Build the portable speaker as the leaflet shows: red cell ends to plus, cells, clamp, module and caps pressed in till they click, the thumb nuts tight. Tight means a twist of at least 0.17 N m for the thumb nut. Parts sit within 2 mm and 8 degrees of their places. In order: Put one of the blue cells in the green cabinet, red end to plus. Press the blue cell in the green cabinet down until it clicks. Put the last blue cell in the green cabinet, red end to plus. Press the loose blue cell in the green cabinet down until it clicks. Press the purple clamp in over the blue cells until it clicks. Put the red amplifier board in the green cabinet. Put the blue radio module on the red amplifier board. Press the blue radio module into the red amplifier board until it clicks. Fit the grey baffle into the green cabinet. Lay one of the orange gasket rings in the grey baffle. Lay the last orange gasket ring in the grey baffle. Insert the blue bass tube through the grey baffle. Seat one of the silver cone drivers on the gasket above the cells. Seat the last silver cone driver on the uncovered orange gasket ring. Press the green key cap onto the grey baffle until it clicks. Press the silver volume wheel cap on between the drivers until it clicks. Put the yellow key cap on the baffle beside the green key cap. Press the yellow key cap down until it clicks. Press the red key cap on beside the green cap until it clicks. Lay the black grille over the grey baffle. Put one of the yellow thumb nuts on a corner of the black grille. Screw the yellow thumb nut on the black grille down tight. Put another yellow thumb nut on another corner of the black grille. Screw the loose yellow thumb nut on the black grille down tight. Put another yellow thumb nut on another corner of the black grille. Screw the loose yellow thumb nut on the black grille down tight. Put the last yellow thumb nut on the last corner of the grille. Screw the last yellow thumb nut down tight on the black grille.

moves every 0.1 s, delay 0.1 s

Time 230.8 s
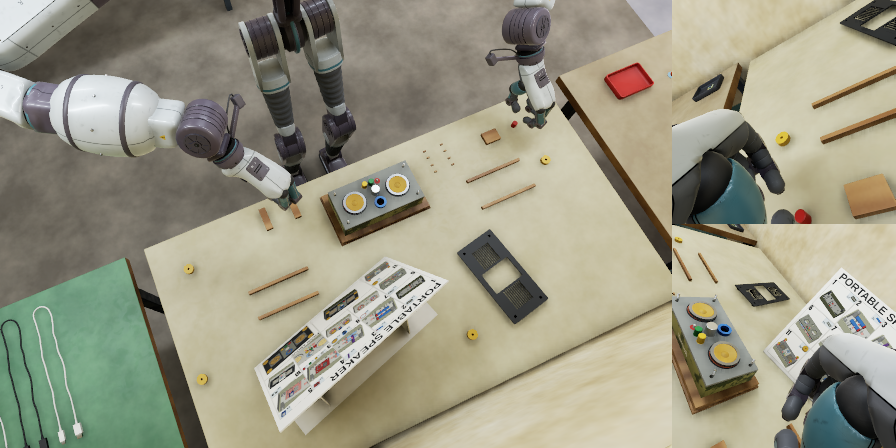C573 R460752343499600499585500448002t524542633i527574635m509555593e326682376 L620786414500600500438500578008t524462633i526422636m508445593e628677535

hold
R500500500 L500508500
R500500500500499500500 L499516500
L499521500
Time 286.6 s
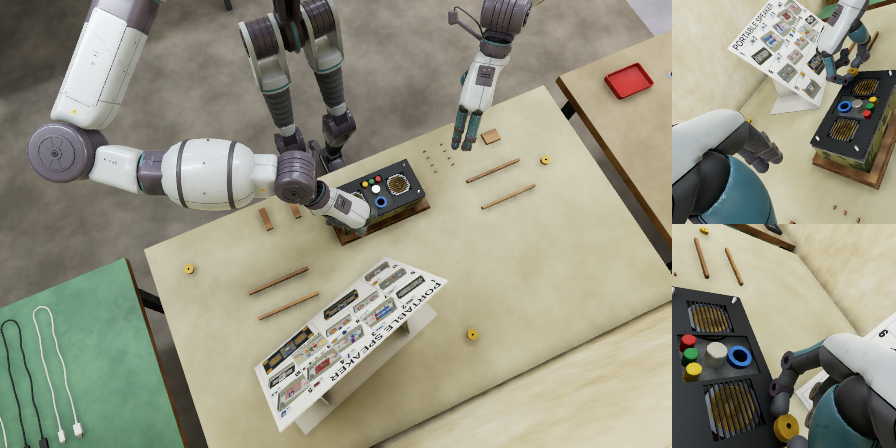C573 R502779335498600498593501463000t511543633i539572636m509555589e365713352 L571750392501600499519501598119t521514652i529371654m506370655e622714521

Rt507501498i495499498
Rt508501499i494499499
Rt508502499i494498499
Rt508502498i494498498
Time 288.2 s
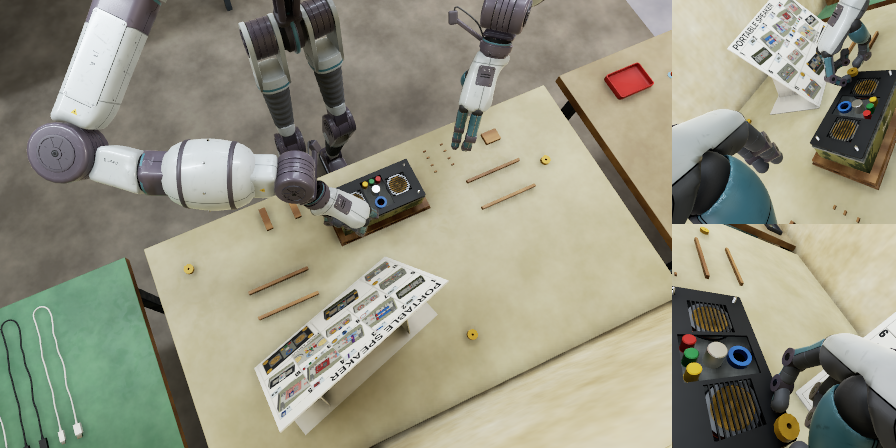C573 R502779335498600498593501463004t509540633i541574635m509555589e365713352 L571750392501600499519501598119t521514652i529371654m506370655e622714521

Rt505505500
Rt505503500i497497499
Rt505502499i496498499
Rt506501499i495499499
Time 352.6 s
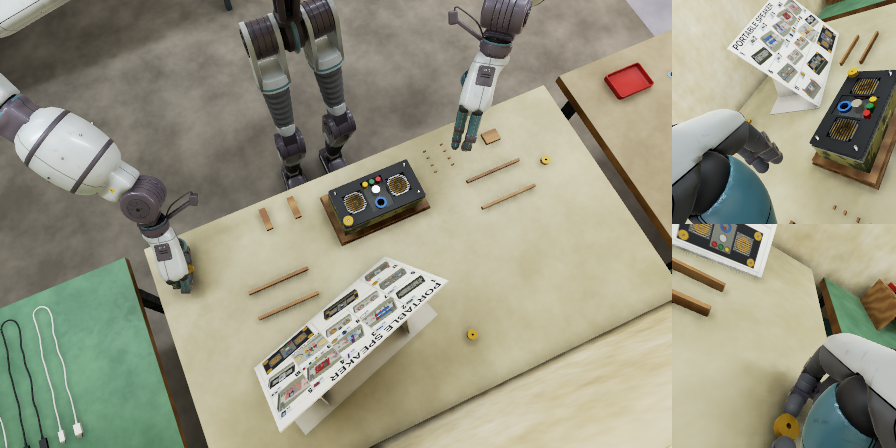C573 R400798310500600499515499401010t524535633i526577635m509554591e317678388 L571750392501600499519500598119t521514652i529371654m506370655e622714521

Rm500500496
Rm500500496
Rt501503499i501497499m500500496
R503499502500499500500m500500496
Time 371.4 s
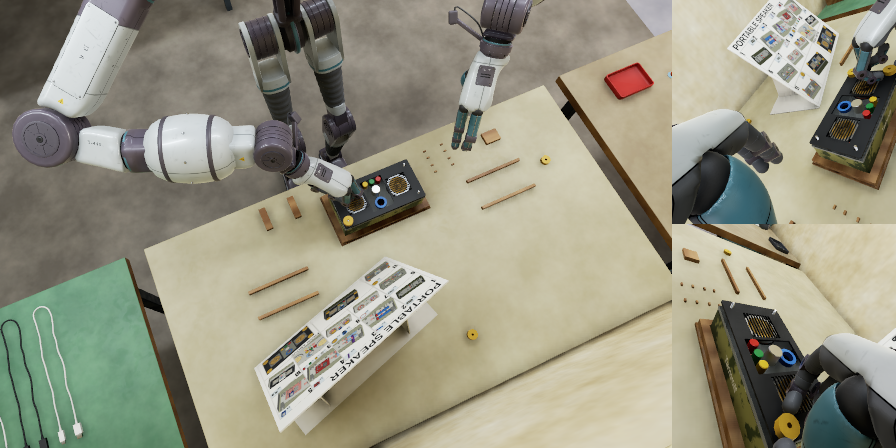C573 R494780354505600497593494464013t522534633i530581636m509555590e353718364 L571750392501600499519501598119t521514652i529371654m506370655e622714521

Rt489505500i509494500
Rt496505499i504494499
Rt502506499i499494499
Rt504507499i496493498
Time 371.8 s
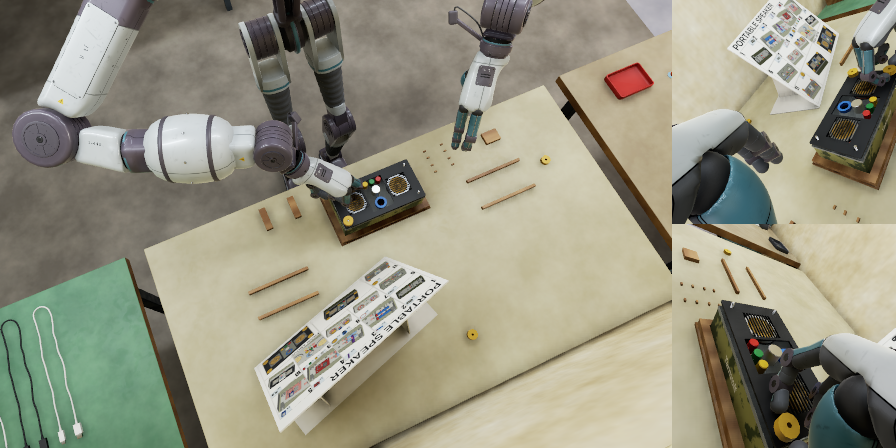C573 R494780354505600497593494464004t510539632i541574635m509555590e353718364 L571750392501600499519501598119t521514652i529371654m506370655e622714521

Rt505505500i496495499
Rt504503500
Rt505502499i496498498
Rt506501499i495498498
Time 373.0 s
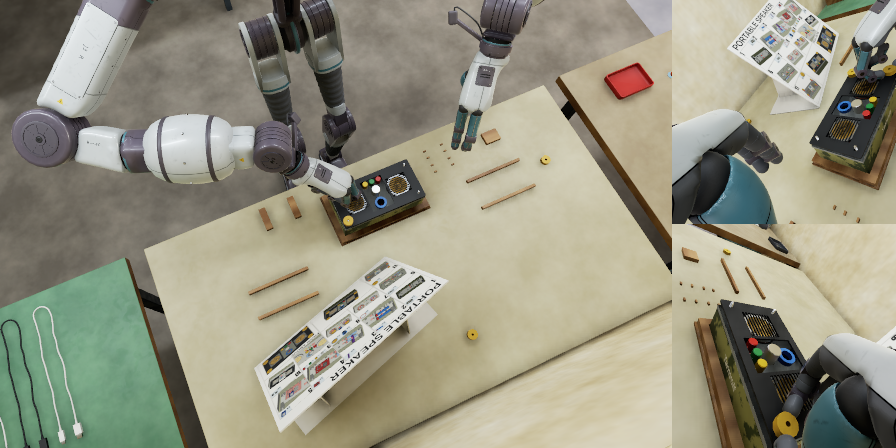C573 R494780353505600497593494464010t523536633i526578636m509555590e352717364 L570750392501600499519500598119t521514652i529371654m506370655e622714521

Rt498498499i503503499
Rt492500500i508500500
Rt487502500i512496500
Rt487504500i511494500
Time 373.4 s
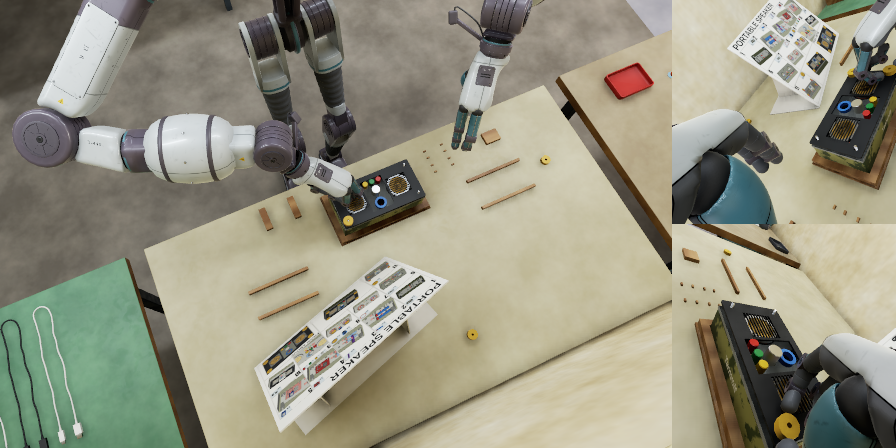C573 R494780354505600497593494464012t518535633i532580635m509555590e353718364 L571750392501600499519501598119t521514652i529371654m506370655e622714521

Rt493505500i506494500
Rt500506500i501494499
Rt504507499i497494498
Rt505506499i496494498
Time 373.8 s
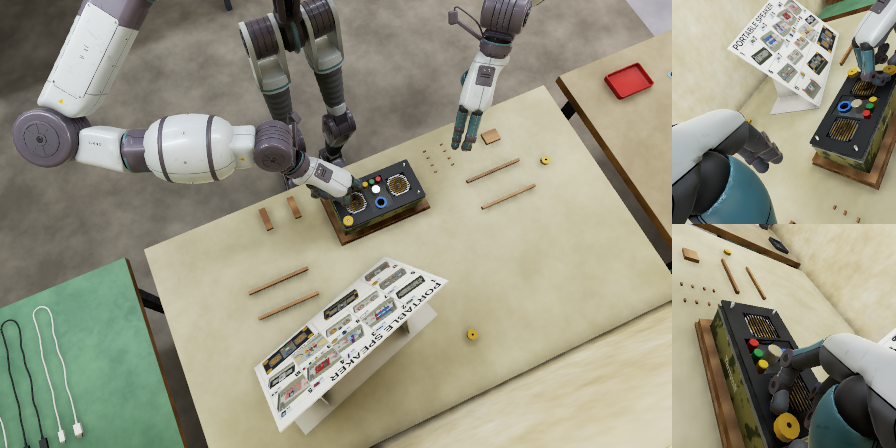C573 R494780354505600496593494464002t510541633i540572635m509555590e353718364 L571750392501600499519501598119t521514652i529371654m506370655e622714521

Rt504503499i496496499
Rt504502499i496497499
Rt506501499i496498498
Rt507501499i495498498
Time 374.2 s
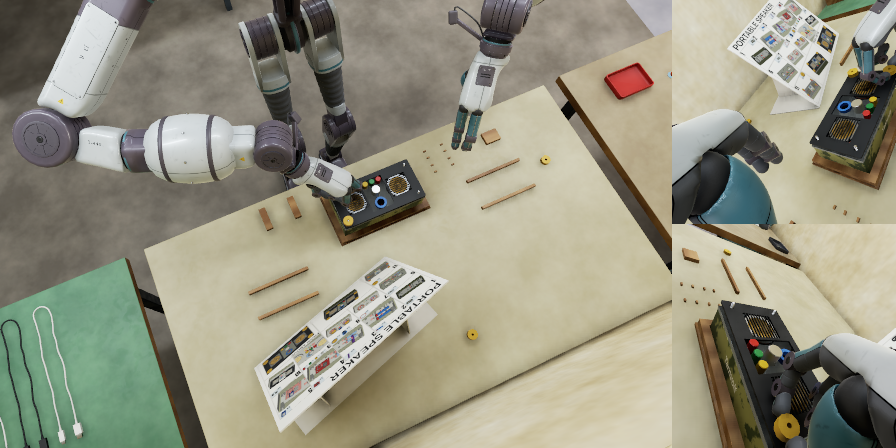C573 R494780354505600496593494464002t513541633i537573636m509555590e353718364 L571750392501600499519501598119t521514652i529371654m506370655e622714521

Rt508501499i494499498
Rt508502498i494498498
Rt508503498i494498498
Rt507503498
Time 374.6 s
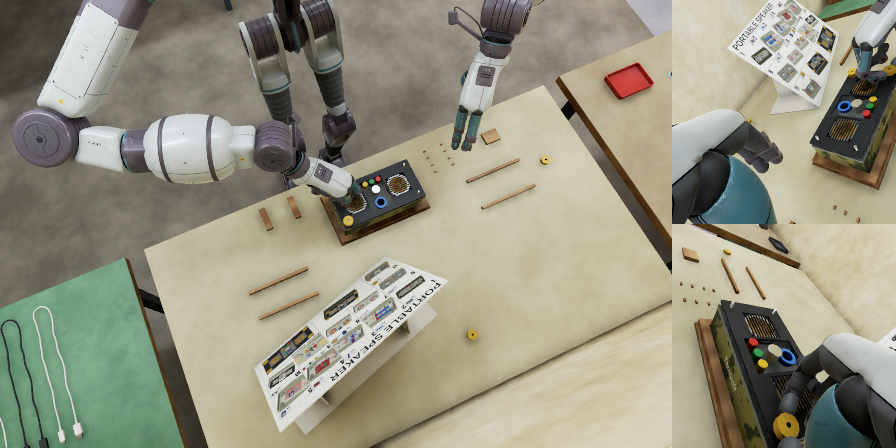C573 R494780353505600497593494464007t520538633i529576636m509555590e353718364 L570750392501600499519500598119t521514652i529371654m506370655e622714521

Rt506503498i498496498
Rt503498500i499502500
Rt502497500i500505500
Rt499497500i501504500
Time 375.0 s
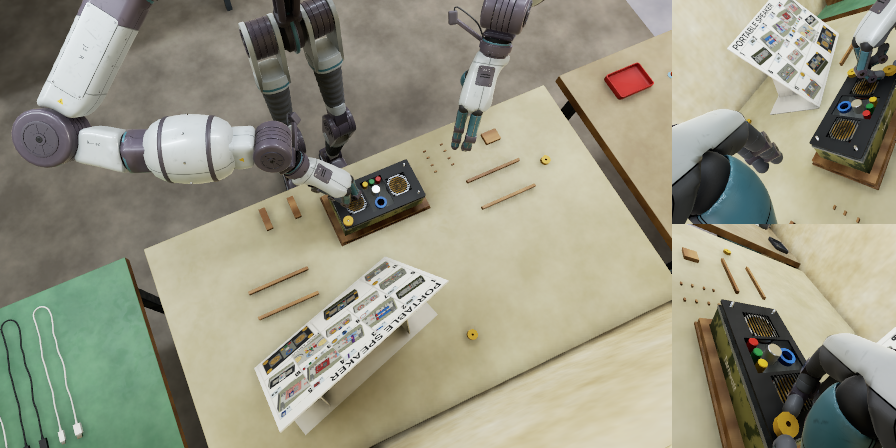C573 R494780353505600497593494464011t524535633i527579635m509555590e352718364 L570750392501600499519500598119t521514652i529371654m506370655e622714521

Rt494499500i506502500
Rt488501500i511497500
Rt486504500i512495500
Rt490505500i508494500
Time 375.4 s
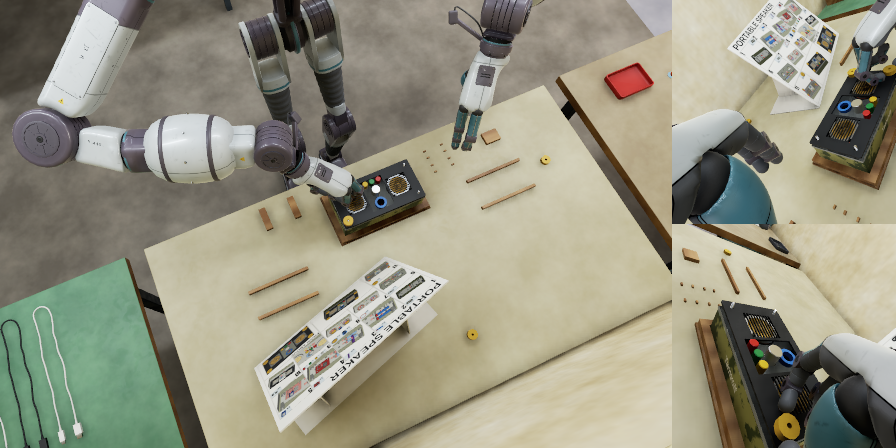C573 R494780354505600496593494464010t513535633i538578636m509555590e353718364 L571750392501600499519501598119t521514652i529371654m506370655e622714521

Rt497506499i503494499
Rt503507499i498493498
Rt505507499i496493498
Rt505504500i496496499
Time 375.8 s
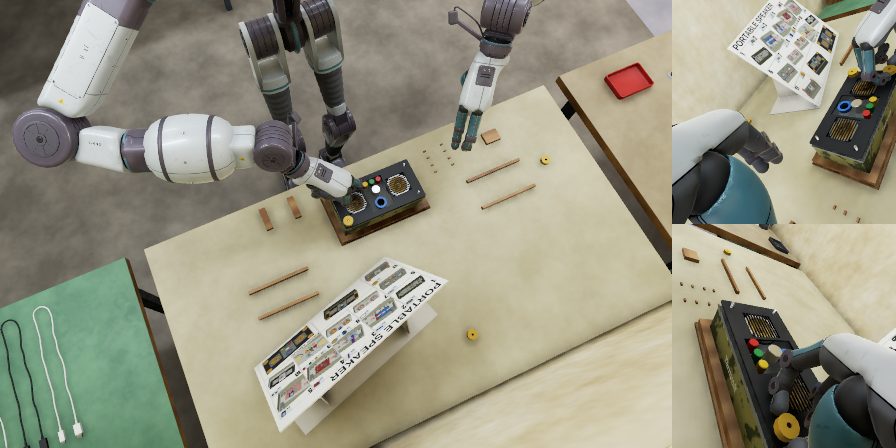C573 R494780353505600496593494464001t511542633i540571635m509555590e353718364 L571750392501600499519501598119t521514652i529371654m506370655e622714521

Ri496497499
Rt506502499i496498499
Rt506501498i495498498
Rt508501498i495498498
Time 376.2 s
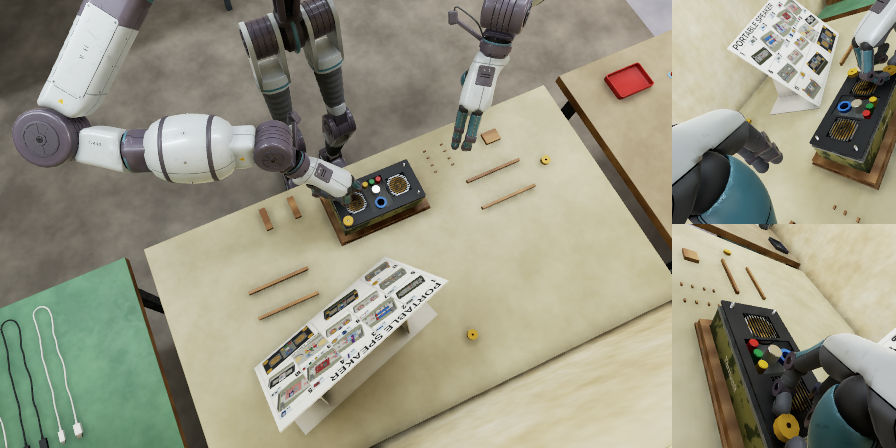C573 R494780353505600496593494464002t513541633i537573636m509555590e353718364 L571750392501600499519501598119t521514652i529371654m506370655e622714521

Rt509501499i494498498
Rt509502499i494498498
Rt508503498i495497498
Rt507503498i497496498
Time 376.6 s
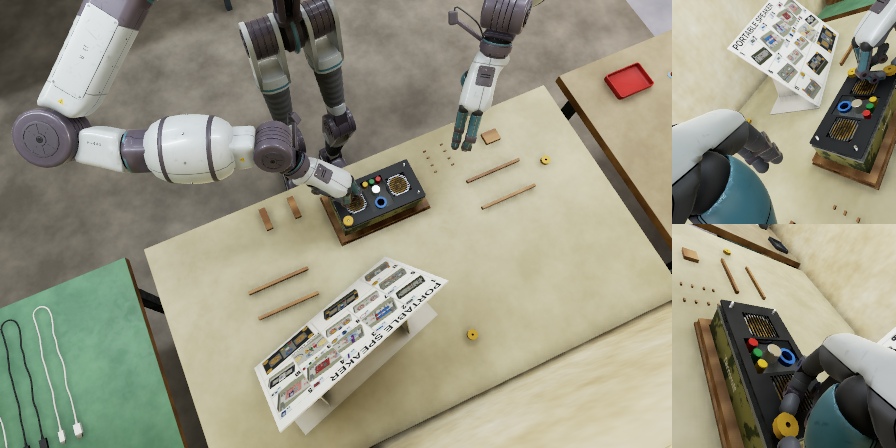C573 R494780353505600497593494464008t521537633i528576636m509555590e352718364 L570750392501600499519500598119t521514652i529371654m506370655e622714521

Rt503499500i498501500
Rt502497500i500504500
Ri500504500
Rt497498499i504503499
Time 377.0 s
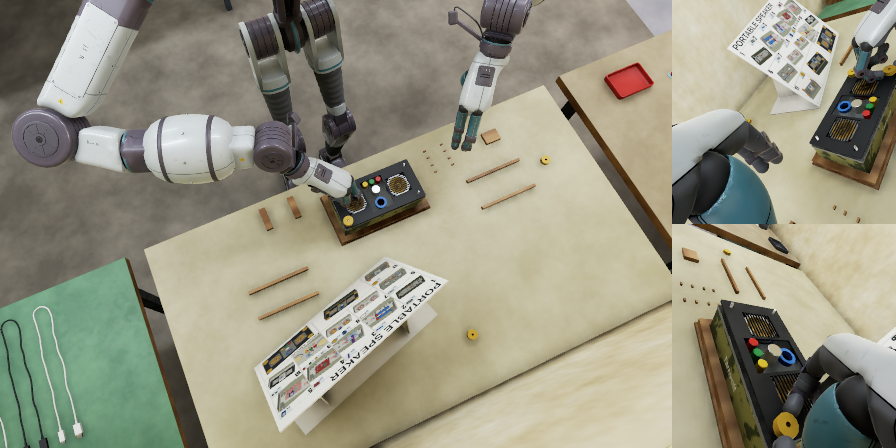C573 R494780353505600497593494464011t524535633i527579636m509555590e352717364 L570750392501600499519500598119t521514652i529371654m506370655e622714521

Rt490500500i509499500
Rt486503500i513496500
Rt488505500i511494500
Rt494505500i505494500
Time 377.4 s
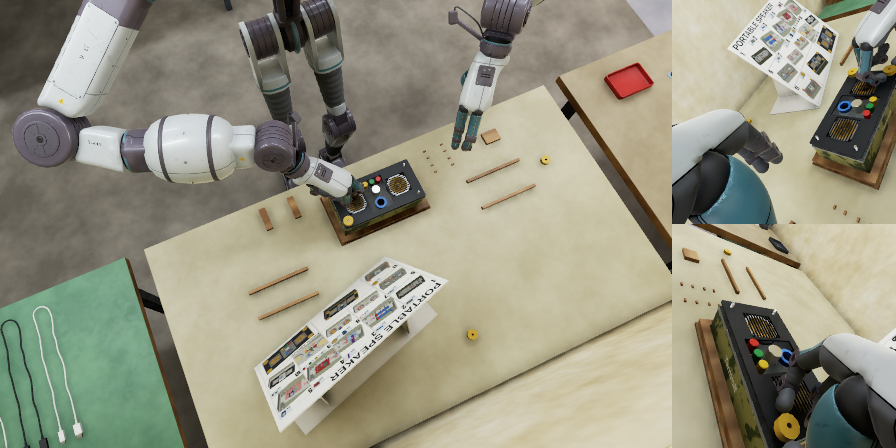C573 R494780354505600497593494464009t511537633i540577635m509555590e353718364 L571750392501600499519501598119t521514652i529371654m506370655e622714521

Rt501506499i499494499
Rt504507499i495493498
Rt505505499
hold
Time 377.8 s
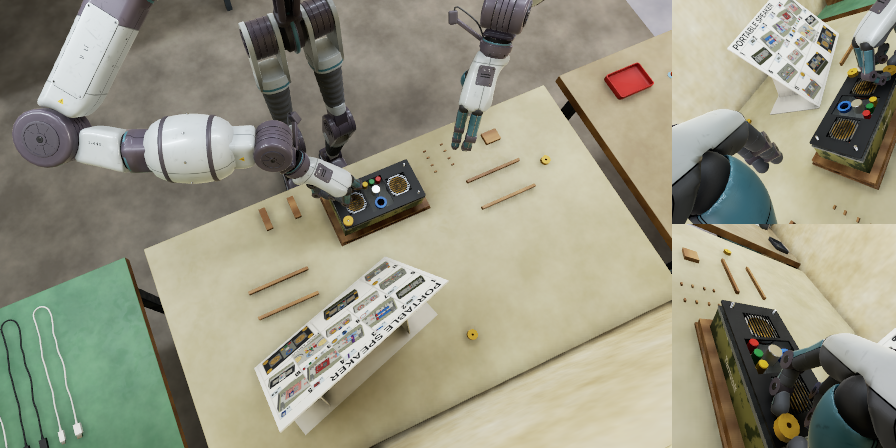C573 R494780354505600496593494464001t511542633i539572635m509555590e353718364 L571750392501600499519501598119t521514652i529371654m506370655e622714521

Rt505502499i497497499
Rt506501499i496498498
Rt507501499i494499498
Rt508501499i494499498
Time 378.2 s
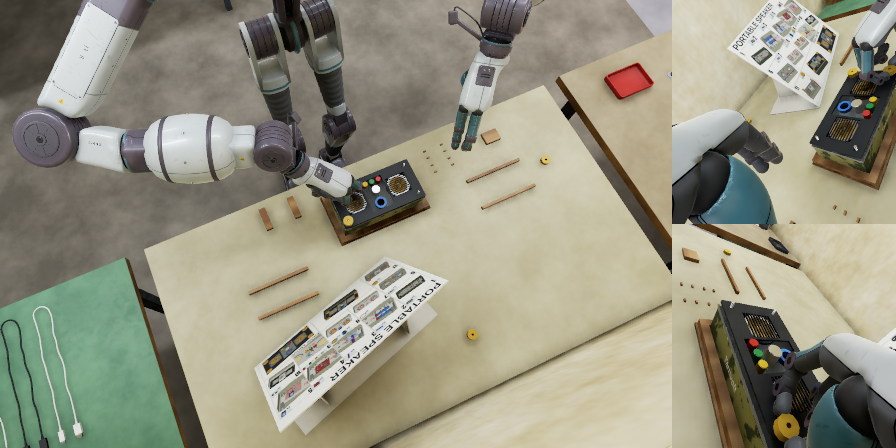C573 R494780353505600497593494464004t515540633i535574635m509555590e353718364 L571750392501600499519501598119t521514652i529371654m506370655e622714521

Rt509502498i494498498
Rt509503498i495497498
Ri496496498
R501500501t504499500i497500500
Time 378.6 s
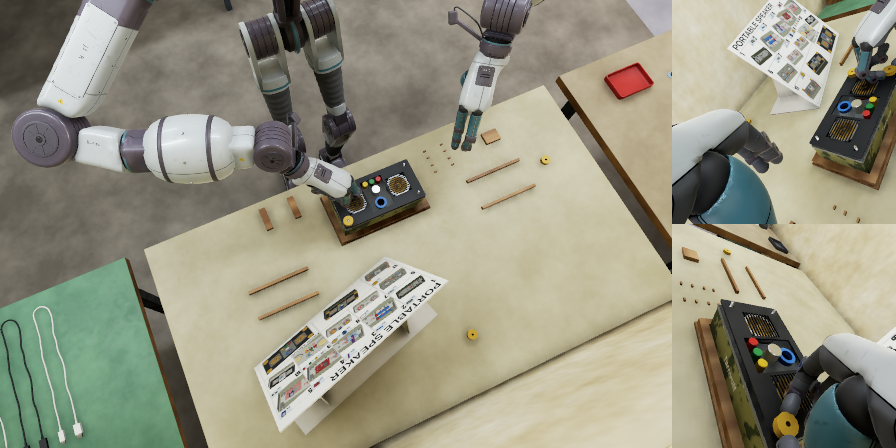C573 R494780353505600497593494464008t523537633i528576635m509555590e352717364 L570750392501600499519500598119t521514652i529371654m506370655e622714521

Rt502498500i499503500
Rt502497500i500505500
Rt499498500i502503500
Rt493499500i507501500
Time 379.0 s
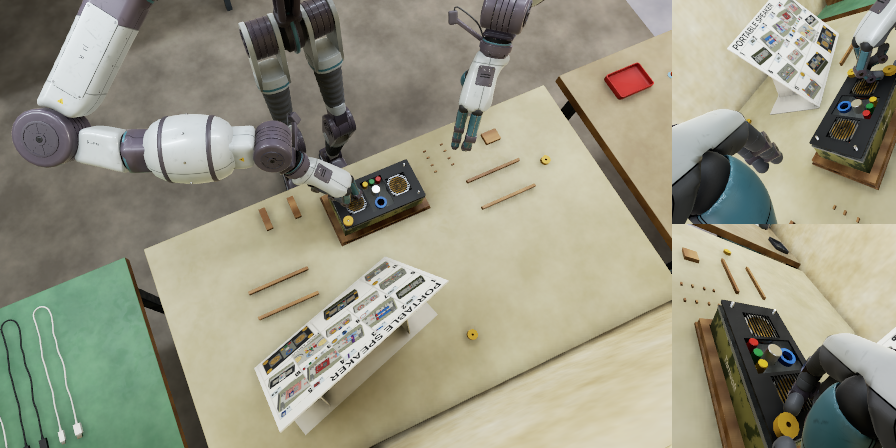C573 R494780353505600497593494464012t524535633i527580635m509555590e352718364 L570750392501600499519500598119t521514652i529371654m506370655e622714521

Rt488502500i512497500
Rt487504500i513494500
Rt491505499i507494499
Rt498506499i501494499
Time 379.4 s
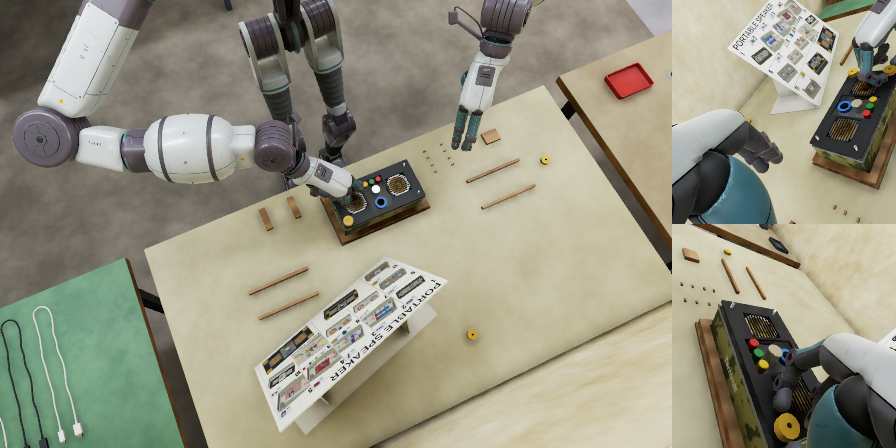C573 R494780354505600497593494464007t510538633i541576635m509555590e353718364 L571750392501600499519501598119t521514652i529371654m506370655e622714521

Rt503507499i497493498
Rt505507499i496493498
Rt504504500i496496499
Rt505502499
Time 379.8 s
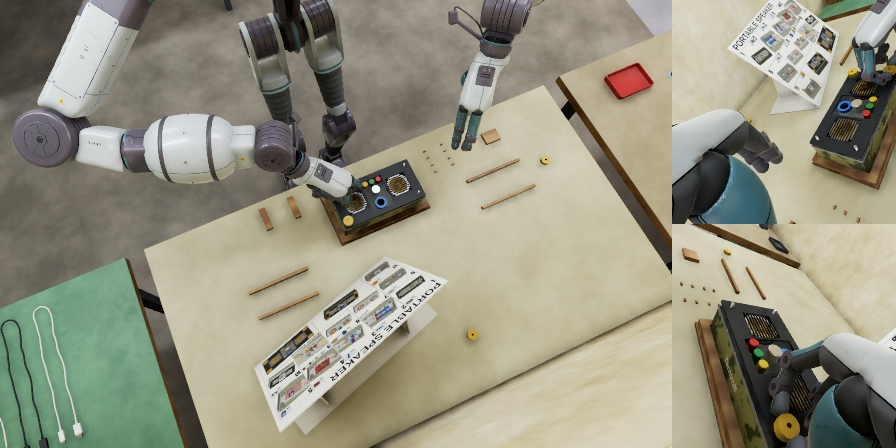C573 R494780354505600496593494464000t511542632i539571635m509555590e353718364 L571750392501600499519501598119t521514652i529371654m506370655e622714521

Rt506501499i496498499
Rt507501499i495498498
Rt508501499i494499498
Rt508502499i494498498
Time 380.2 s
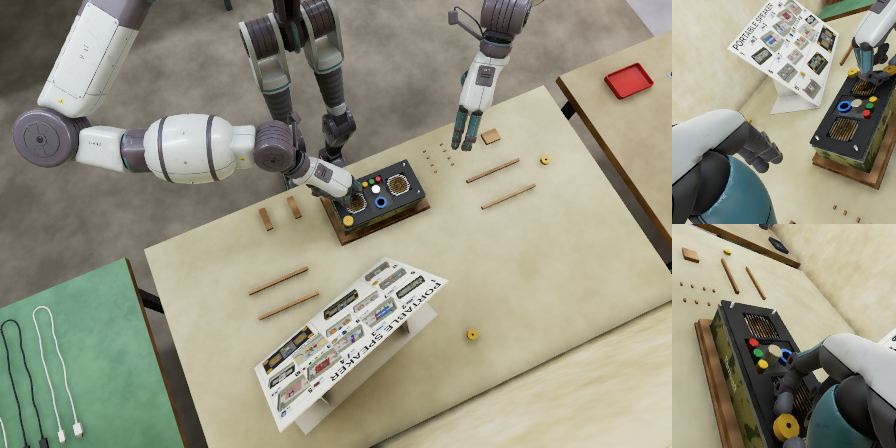C573 R494780353505600497593494464005t516539633i534574636m509555590e353718364 L571750392501600499519500598119t521514652i529371654m506370655e622714521

Rt508502498i494498498
Rt507503498i495497498
Rt506503498
Rt503498500i498501500
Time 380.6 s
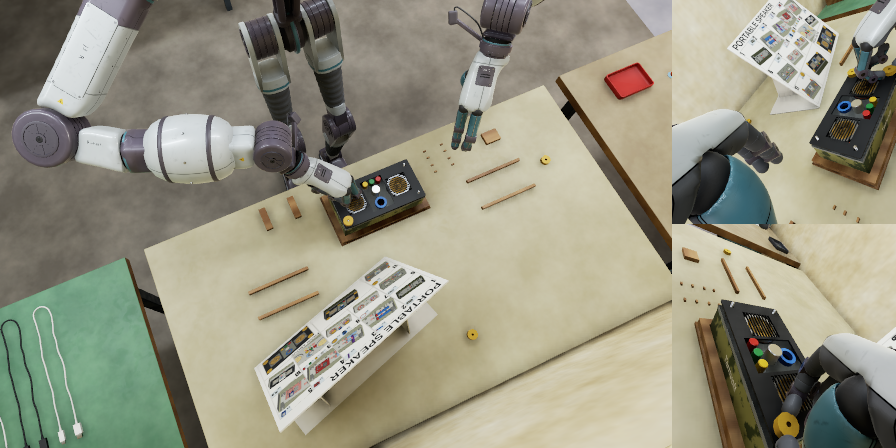C573 R494780353505600497593494464008t523537633i527577635m509555590e352718364 L570750392501600499519500598119t521514652i529371654m506370655e622714521

Rt502497500i500504500
Rt500497500i501504500
Rt496499500i506502500
Rt489501500i510499500
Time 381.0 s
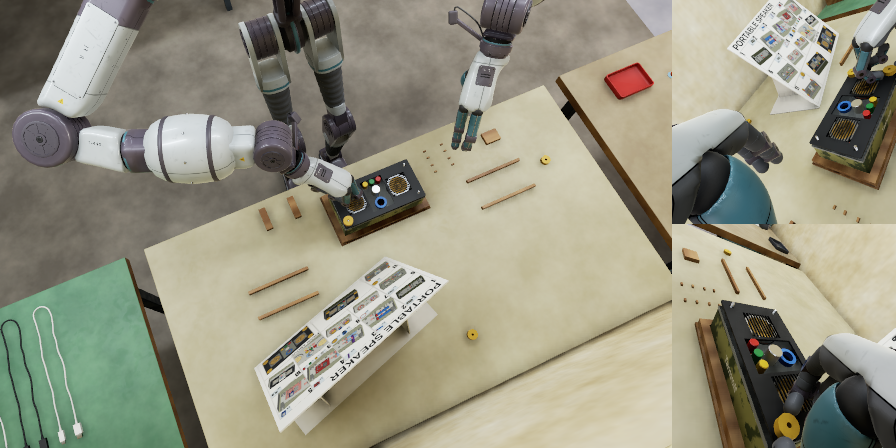C573 R494780354505600497593494464013t523534633i528580636m509555590e353718364 L571750392501600499519501598119t521514652i529371654m506370655e622714521

Rt486503500i512495500
Rt489505500i509494500
Rt496505499i504494499
Rt502507499i499494498
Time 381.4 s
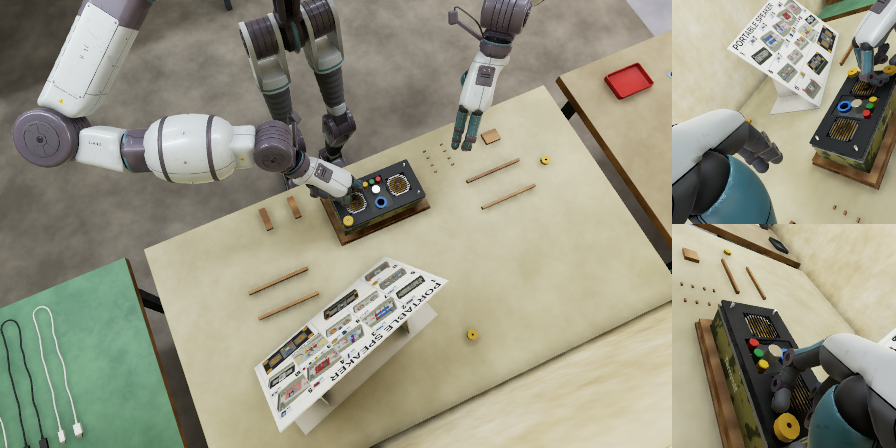C573 R494780354505600497593494464005t509539633i541574635m509555590e353718364 L571750392501600499519501598119t521514652i529371654m506370655e622714521

Rt505507499i496493498
Rt505505500i496495499
Rt504503499i496497499
Rt505502499
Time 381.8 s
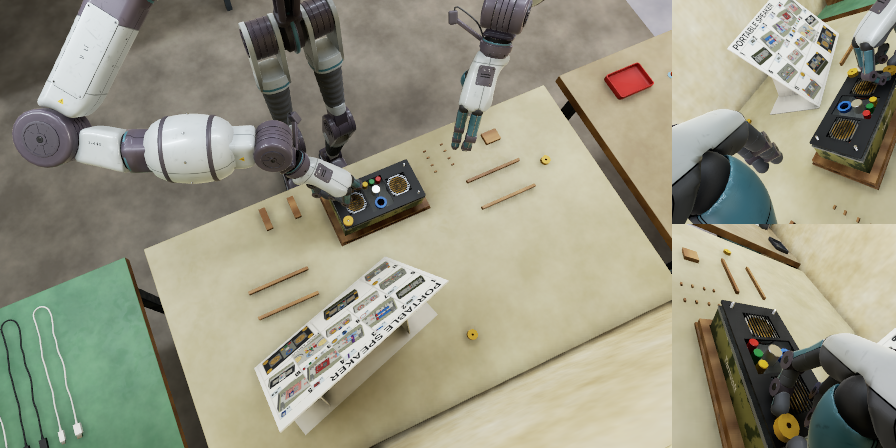C573 R494780354505600496593494464001t512542633i538572635m509555590e353718364 L571750392501600499519501598119t521514652i529371654m506370655e622714521

Rt506501499i495498498
Rt508501499i495499498
Rt509501498i494499498
Rt509502498i494498498
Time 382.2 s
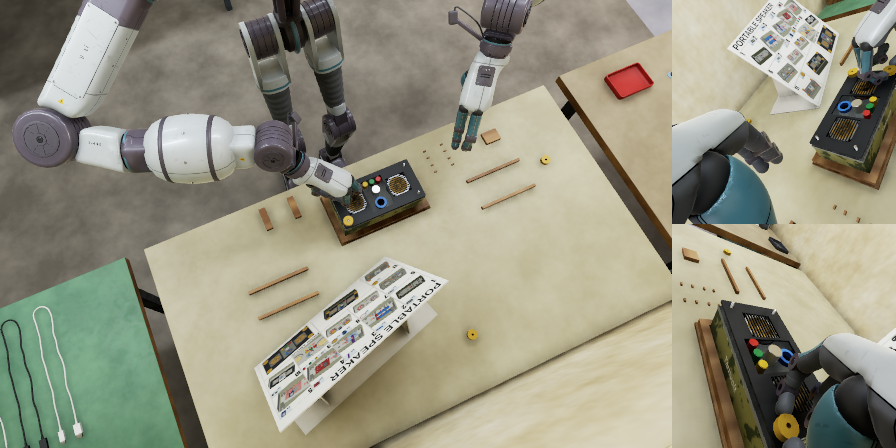C573 R494780353505600497593494464005t516539633i534574635m509555590e353718364 L571750392501600499519500598119t521514652i529371654m506370655e622714521

Rt508503498i494497498
Rt506503498
Rt504499500i498500500
Rt502498500i500503500
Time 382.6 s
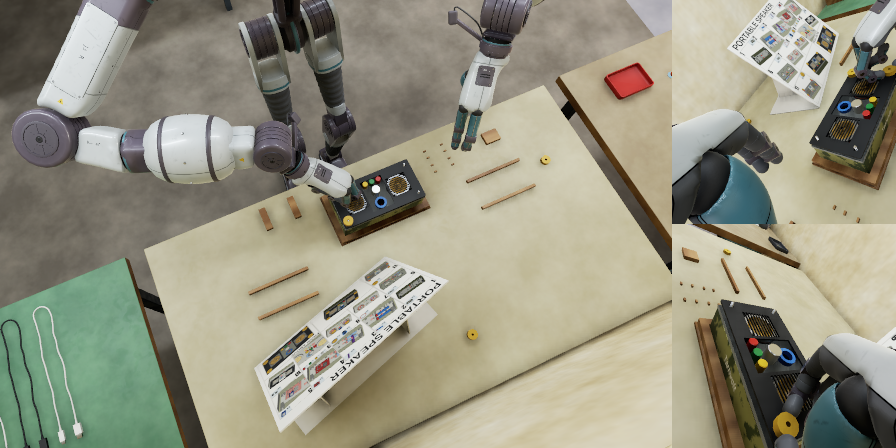C573 R494780353505600497593494464008t523537633i526577635m509555590e352718364 L570750392501600499519500598119t521514652i529371654m506370655e622714521

Rt501497500i500504500
Rt498498500i503503500
Rt492500500i508500500
Rt487502500i512496500
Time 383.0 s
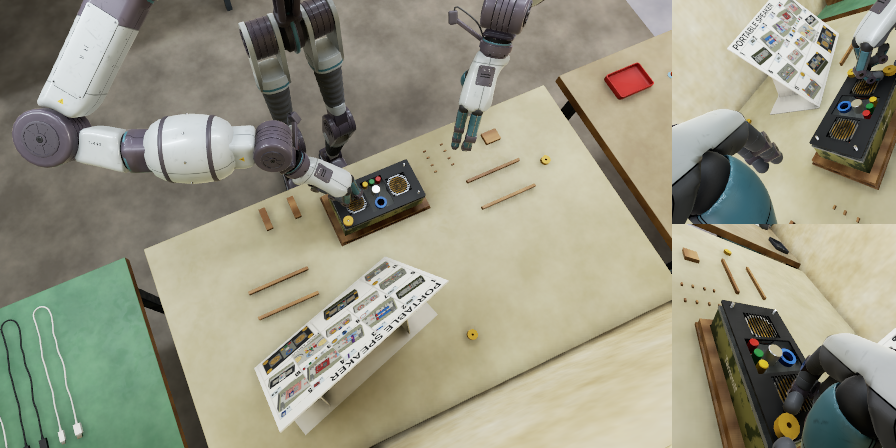C573 R494780354505600497593494464013t521534633i530581636m509555590e353718364 L571750392501600499519501598119t521514652i529371654m506370655e622714521

Rt487504500i512494500
Rt493505500i506494500
Rt499506499i500494499
Rt504507499i496494498
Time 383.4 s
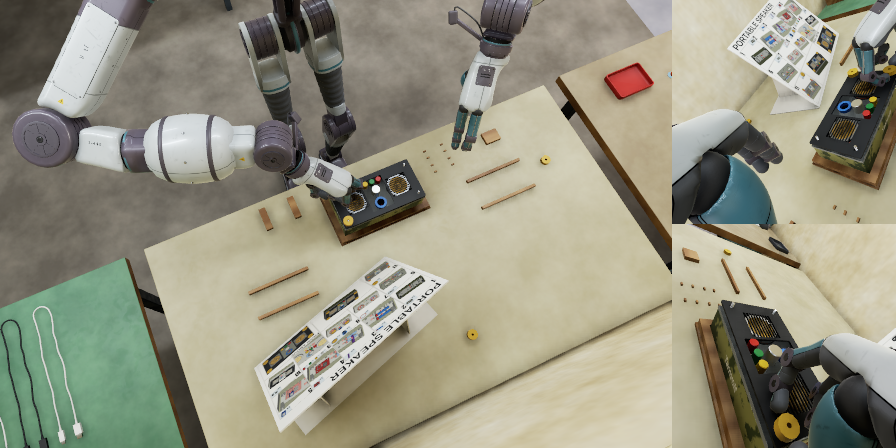C573 R494780354505600497593494464004t509540633i541573635m509555590e353718364 L571750392501600499519501598119t521514652i529371654m506370655e622714521

Rt505506499i496494498
Rt505503500i497496499
Rt505502499i497497499
Rt506501499i496498498
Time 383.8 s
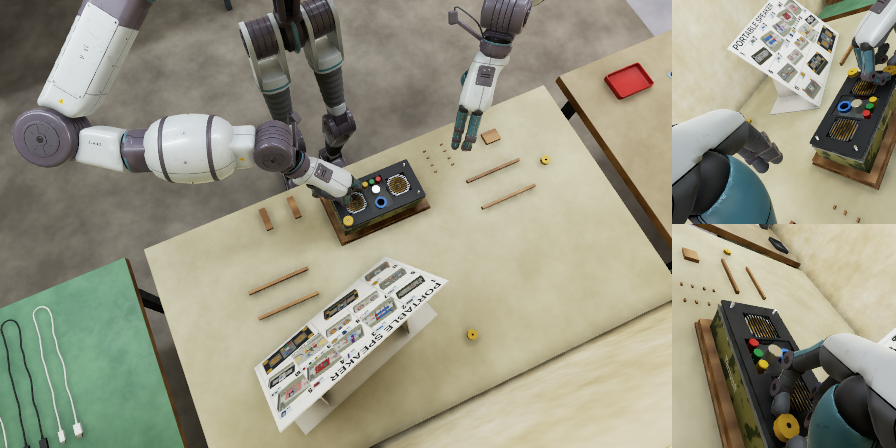C573 R494780354505600496593494464001t512542633i539572635m509555590e353718364 L571750392501600499519501598119t521514652i529371654m506370655e622714521

Rt507501499i495499498
Rt508501499i494499498
Rt509502498i494498498
Rt508503498i494497498
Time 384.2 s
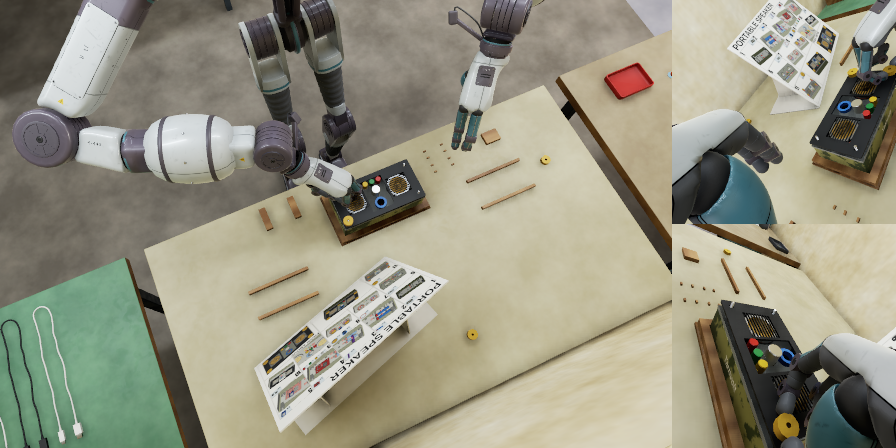C573 R494780353505600497593494464006t518538633i532575636m509555590e353718364 L571750392501600499519500598119t521514652i529371654m506370655e622714521

Rt507503498i495497498
Rt506503498
Rt503498500i499502500
R501500501t501497500i500505500
